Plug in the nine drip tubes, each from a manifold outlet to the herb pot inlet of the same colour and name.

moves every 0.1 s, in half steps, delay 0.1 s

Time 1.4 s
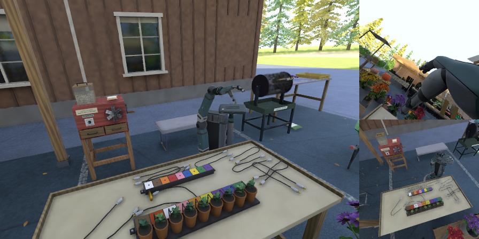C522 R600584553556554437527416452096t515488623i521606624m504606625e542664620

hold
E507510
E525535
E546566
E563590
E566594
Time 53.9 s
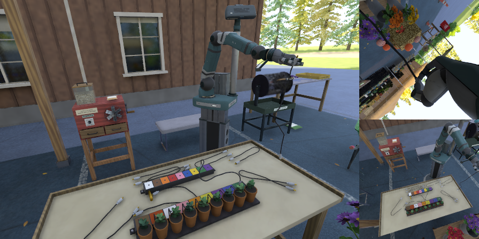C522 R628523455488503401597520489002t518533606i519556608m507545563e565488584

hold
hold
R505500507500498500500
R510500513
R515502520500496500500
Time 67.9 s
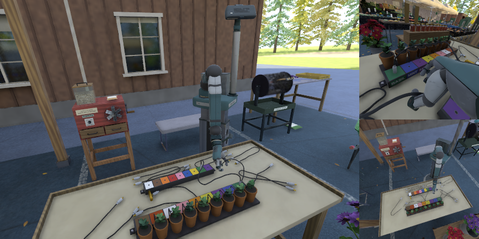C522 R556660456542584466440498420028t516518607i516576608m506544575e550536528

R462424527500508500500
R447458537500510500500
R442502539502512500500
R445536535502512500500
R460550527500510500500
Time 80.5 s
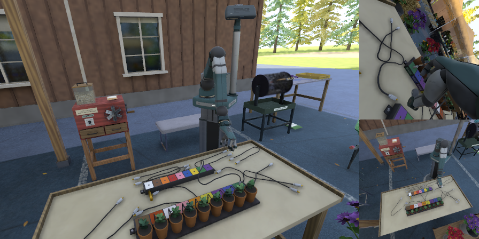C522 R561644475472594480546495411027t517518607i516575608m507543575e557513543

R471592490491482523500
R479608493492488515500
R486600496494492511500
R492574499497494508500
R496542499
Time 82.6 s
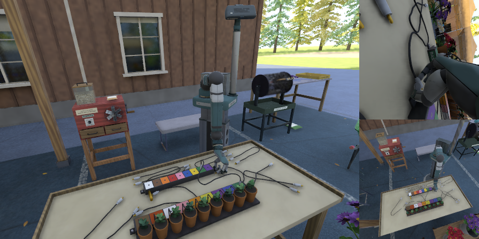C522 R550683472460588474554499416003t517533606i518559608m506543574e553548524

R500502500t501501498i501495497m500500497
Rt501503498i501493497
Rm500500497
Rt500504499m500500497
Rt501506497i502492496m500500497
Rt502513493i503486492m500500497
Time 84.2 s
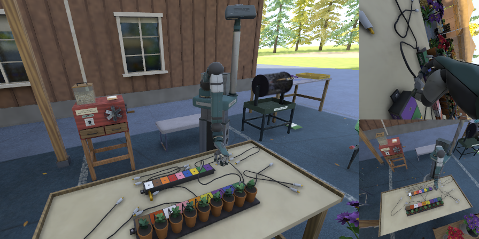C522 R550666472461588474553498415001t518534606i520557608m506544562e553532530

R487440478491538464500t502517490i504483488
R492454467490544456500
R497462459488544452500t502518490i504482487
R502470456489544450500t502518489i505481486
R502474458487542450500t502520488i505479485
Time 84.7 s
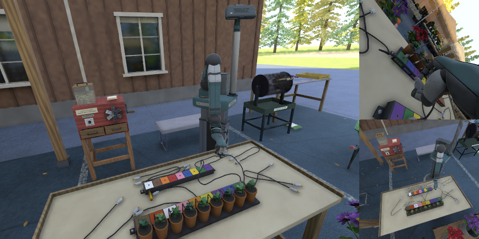C522 R549651466483596476518479404001t518535606i518557608m506545562e550522535

R504482458487540450500
R505490460487538448500
R506496458487538448500
R505500460485536448500
R505502460485536446500
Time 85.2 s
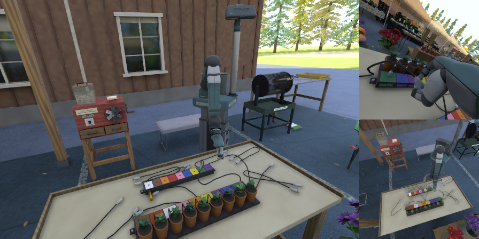C522 R552646454517592465472471409001t518535606i518556608m506545562e549526534

R507502461485534444500
R507502461487532444500
R507504461487530446500
R507510461487526448500
R508520459488524452500
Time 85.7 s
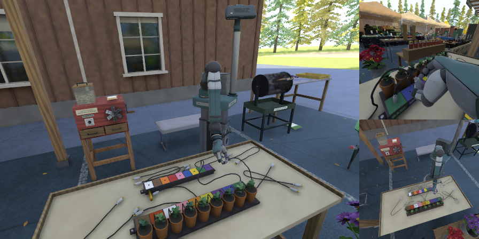C522 R555646443545571446435485426001t517535606i518557608m506545562e549534529

R506542454491516464500
R505562450495510479500
R503574450497504490500
R502572454
R501554466
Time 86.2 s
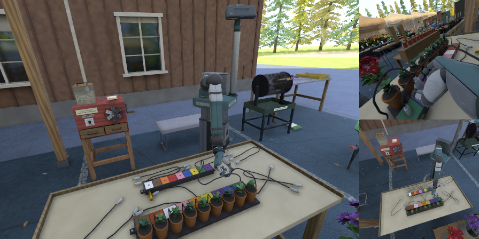C522 R557658430555553435424500435001t517535606i518557608m506545562e550553523

R499534478
R497514490
R496504497
hold
hold
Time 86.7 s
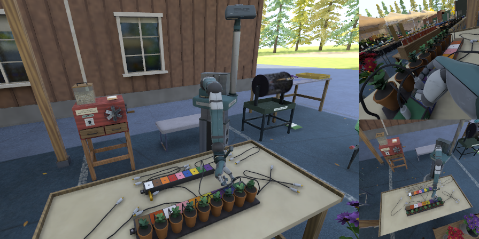C522 R558666425555553435424500435001t517535606i518557608m506545562e550564522

hold
hold
R503508496489504490500
R505514495478506483500
R504512497482504485500
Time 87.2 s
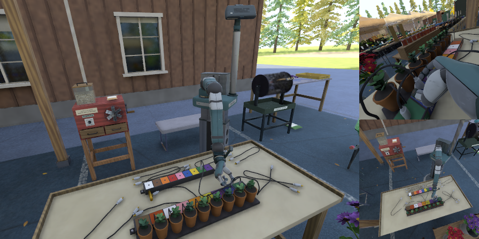C522 R558666425556550433423500436001t517535606i518557608m506545562e550565522

R500506498i505479483
R498506500
R498510502500500500500
R495508509
R492504515500502500500
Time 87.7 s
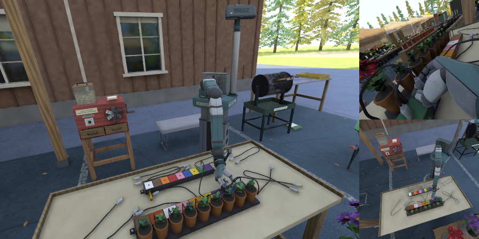C522 R558668424557541429422500438001t517535606i519557608m506545562e551572522

R492506513
R495508507
R497510506
hold
hold
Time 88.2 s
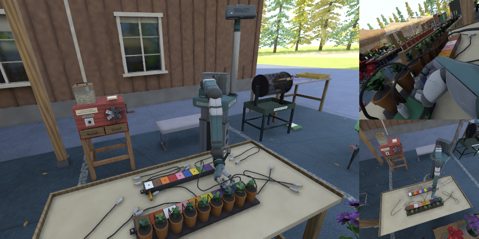C522 R557669425557540428421500438001t518535606i519557609m506545562e550572522

hold
hold
hold
hold
hold
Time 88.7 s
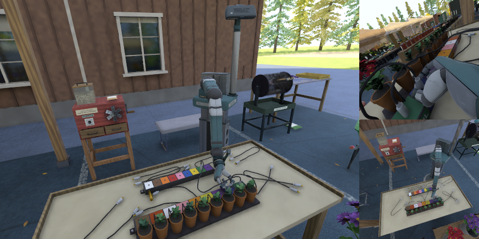C522 R557669425557540428421500438001t517535606i519557609m506545562e550573522

hold
hold
hold
hold
hold
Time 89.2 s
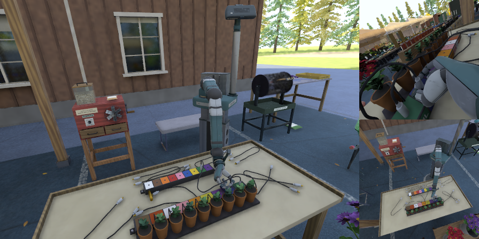C522 R557669425557540428421500438001t517535606i519557609m506545562e550573522

hold
R497502504507498505500
R497502504513496510500
R497500504517496512500
R497502506517496512500
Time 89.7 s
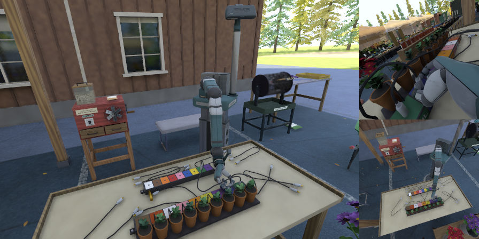C522 R557670425556545430422500437001t517535606i519557609m506545562e550571522

R497504506
R499510508
R499516508t503519489i505479482
R499522510
R499526510504500501500
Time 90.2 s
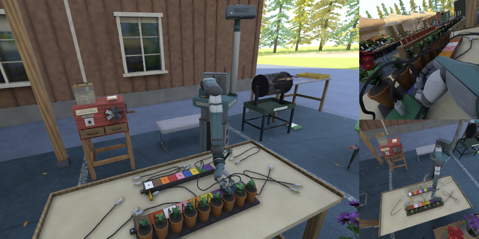C522 R557670426555552434423500436001t518535605i519557609m506545562e550568522

R500530512
R500534514504500501500t502520489i504480485
hold
R498516514
R496500514
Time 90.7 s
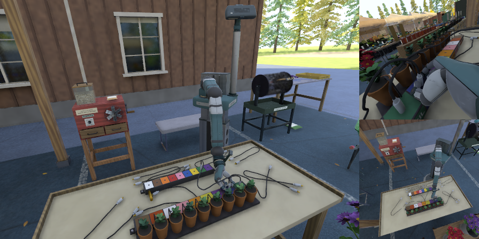C522 R558673425555552435424499435000t521537605i519556608m506545562e550571522

R496498512
hold
R496500512
hold
hold
R501506508
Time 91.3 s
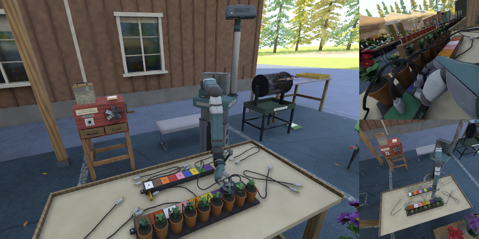C522 R558672425555553435424500435000t520537605i519557608m506545562e550569522

R503510506500500500500
R503516508
R501522510
R500532514
R495538520t500517490i504481486
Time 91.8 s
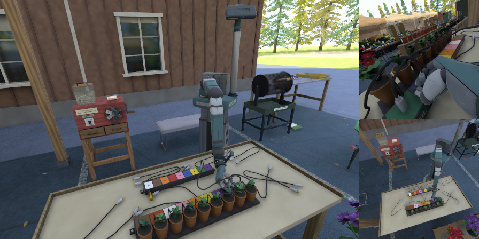C522 R559674424555553435424499434000t521541604i520552606m506545562e551571522

R493538523t500517489
R495538524504502497500i504482487m501501501
R493524519t500519487i504481485
R494508517t501519487
R494506517t501520486i505480484
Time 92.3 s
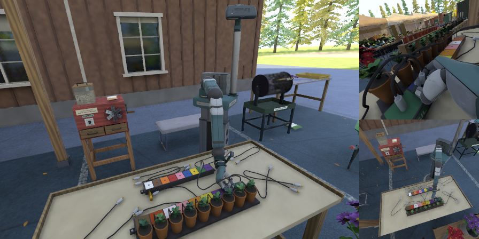C522 R559674424555554436425498434000t520541606i519550608m506545562e551573522

Rt501521485i505480483
Ri505480482
R496508516t501522484
Ri505480482
R496504516t500513491i503490490m500500502
R494500517t497495499i499510497m500498506
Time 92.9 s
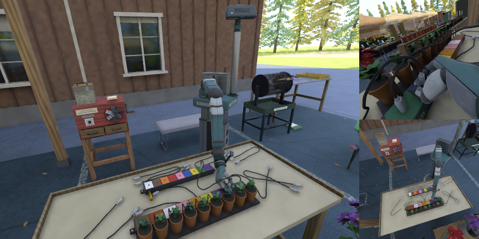C522 R559673424555553436424499435000t520541607i519550609m507545563e551572522

R487490524500502498500t495481501i497525500m500499508
R477474535500504498500t495479499i497524498
R470440544498506498500t496481498i498520498m500500506
R472414543500506500500t499490500i499507499m500500504
R477394533500504500500t501496500i500501500
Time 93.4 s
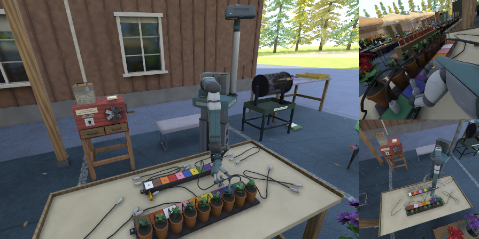C522 R553665432553553434422500437026t515519606i516577607m507544572e549563522

R485390524t501500500
R492410513500502500500
R497440504
R500470498
R498490500
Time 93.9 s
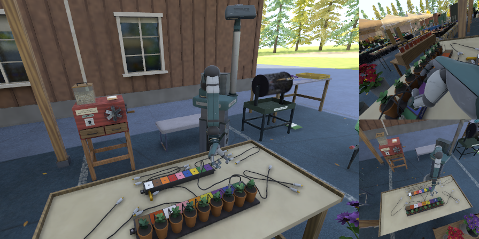C522 R550643436552553433421500439027t516518606i516576607m507544574e547539527

R498498500
hold
hold
hold
R502512498t500504500i500495500
R505528495502498500500
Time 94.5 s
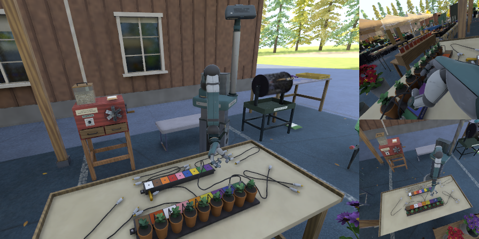C522 R550643436552553433421500439027t516518606i516576607m507544574e547538528

R508552489502498502500t501504500
R510568485504496503500i501495500
R512578483
R513574480502496502500t500498500i500499500
R509556481t500504499i501495498m500500499
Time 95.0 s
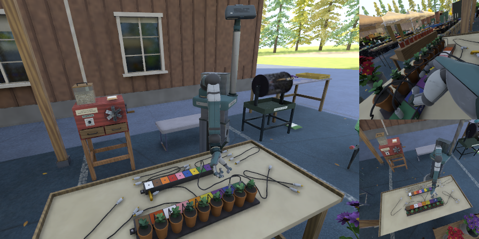C522 R553659432553555436422500437018t517523606i517568607m507544574e548551524

R504536486t500503500i500499500m500500501
R501516494i500499501
Rt500503500i500497500m499500500
Rt501510497i502489496m500500497
R498500500t500502499i500498499m500500499
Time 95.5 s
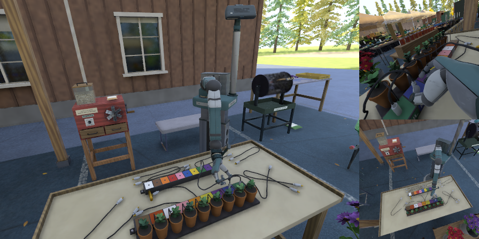C522 R554665430553556436423500436013t517527606i518565607m506544574e549560522

Rt500499501i499504502m500500501
R505504493
R510506487500498500500i499504501
R512508483i500501500
R510508485500498500500t500499500
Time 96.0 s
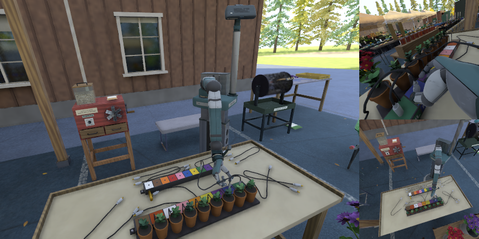C522 R555666428554556437424500435013t517528606i517567608m506544574e549561522

R507506491
hold
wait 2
Rt500505500i500495500
hold
Ri501495500
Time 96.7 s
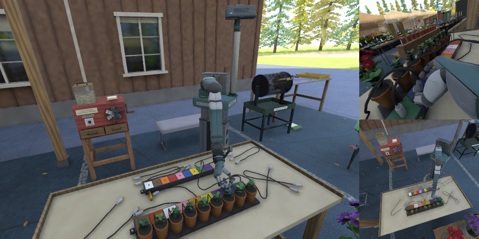C522 R556667426554556437424500435013t517527606i517566608m506544574e550563522

Ri501495500
Ri501495500
Rt500498500i500495500
Rt500496500i500495500
Ri500495500
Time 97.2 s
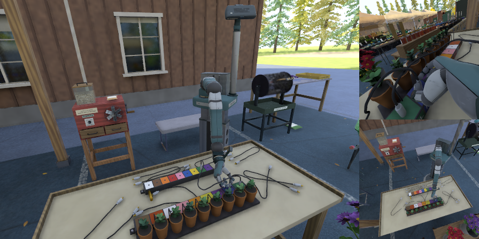C522 R556667426554556437424500435005t517532606i519558608m506544574e550563522

Ri501495500
Rt501504499i501497498
Rt501513495i502490493m500500498
Rt502517493i503487490m500500497
Ri502485489
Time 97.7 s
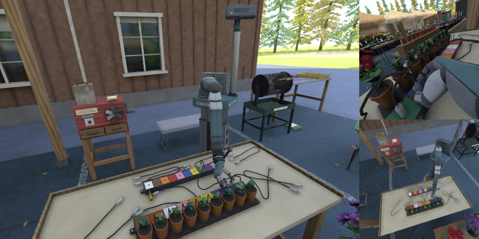C522 R556667426554556437424500435004t518531606i520555609m506544574e550563522

Rt501516491i501483488m500500497
Rt501514492i502485490m500500497
Rt501516490i503483489m500500497
Rt501518488i503481487m500500497
Rt502520486i504479485m500500497
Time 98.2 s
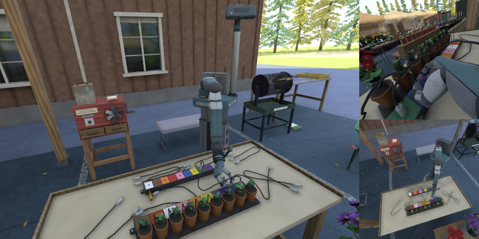C522 R556667426554556437424500435003t518532608i520555609m506544569e550563522

Rt502522484i505478483m500500497
Rm500500497
Rm500500497
R500502500t501512493i503488492m500500499
R498500500t500500499i500499500m500500502
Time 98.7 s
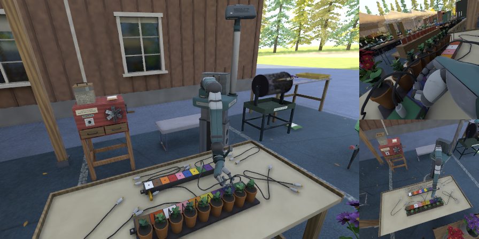C522 R556667426554556437424500435003t518532609i519555609m506544564e550563522

R500492500504498503500t500497500i500502500m500500502
R504480499509496507500t500495500i500504500
R506476499511494510500t499492500i499511499m500500502
Rt499498498i499508499m500498504
Rt499502498m500500506
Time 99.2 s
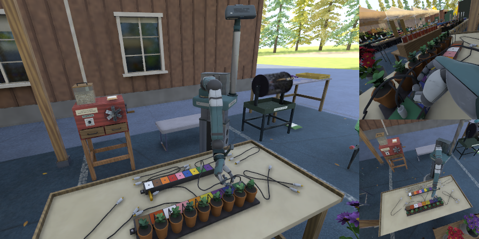C522 R557664426553561441426500433010t518527609i518560609m506544566e550559522

R500500500m500500506
hold
Rt500505500i500495500m500501503
hold
Ri501495500m500500501
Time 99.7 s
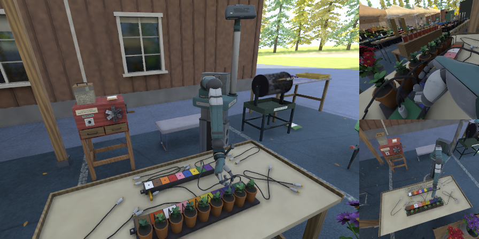C522 R557664426553562442426500433009t517530607i518564608m506543573e550558522

Ri501495500
R500500500t501502500i501495500
Rt500501500i500495500
Rt500497500i500495500
Ri501495499
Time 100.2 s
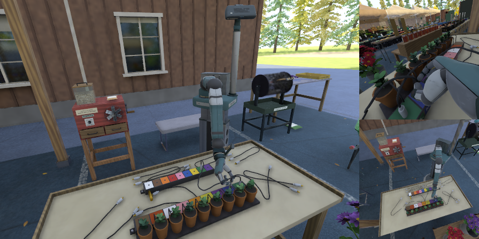C522 R557664426553562442426500433001t518534607i519556608m506543574e550558522

Ri501495499
Ri501495499
Ri500496499
Rt500504499i500498499
Rt501512495i501492494m500500498
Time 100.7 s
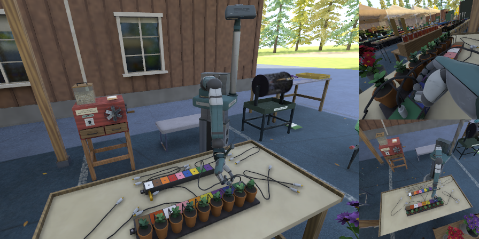C522 R557664426553562442426500433001t517531607i520550608m506543574e550558522

Rt500505500i500498499m500501500
R500500500t500502499i500498499
R500504500t501510495i502490494m500500499
R500508500t502519489i504483487m500500497
R500512502t503523485i505480483
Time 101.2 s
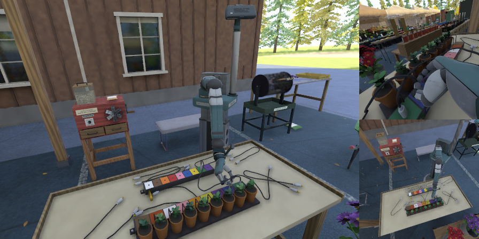C522 R557664426553562442426500433000t518534607i519550608m506544573e550558522

R499518504m500500497
R499522504m500500497
R499524504m500500497
R499528504m500500497
R501530504m500500497
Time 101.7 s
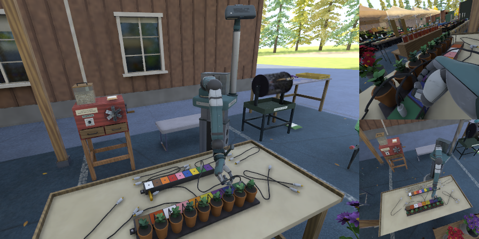C522 R557665426553561441426499433000t518535606i520549607m507544568e550560522

R501530504m500500497
R500524502t502522487m500500497
R500512500
R500508500m500501498
R500508500
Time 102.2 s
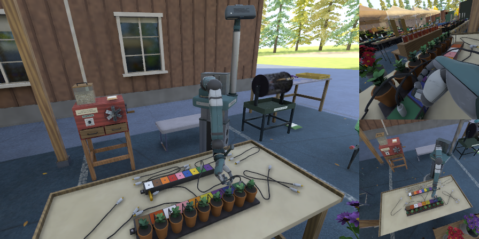C522 R557665427553561441426500433000t518535606i520549607m507544564e550559522

R502508500
hold
hold
R500504500t502521487i504481485
R499500504t501512494i502494493m500500502
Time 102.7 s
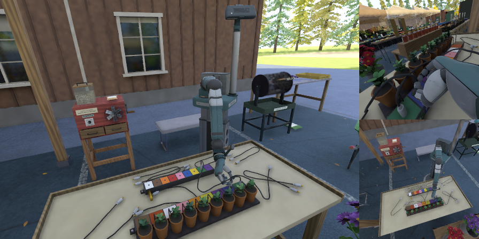C522 R557665426553562442426500433000t518535606i520549607m507545563e550559522

R492498515500502500500t499495501i498514500m500499507
R483498534500504500500t498483500i497524500m500497508
R476500557t497480500i497523500m500499508
R478498572500504500500t499486500i498517500
R485502567i499507500m499501503
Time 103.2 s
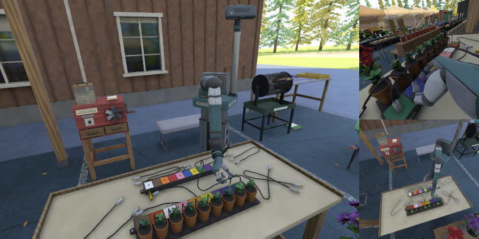C522 R554664433552562441425500434018t516523607i517569607m507543571e549555523

R491502549500502500500
R496504528i500500501m500500501
hold
R502500500
hold
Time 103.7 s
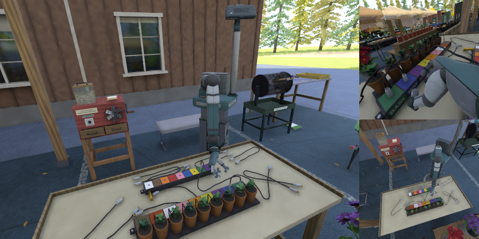C522 R551665444551562440424500435027t516518607i516576608m506543574e547551524

hold
hold
R501498476t501512500i501488500
R505496448t500505499i501495498m500500499
R511494431500498500500t500503500i500496500m499500500
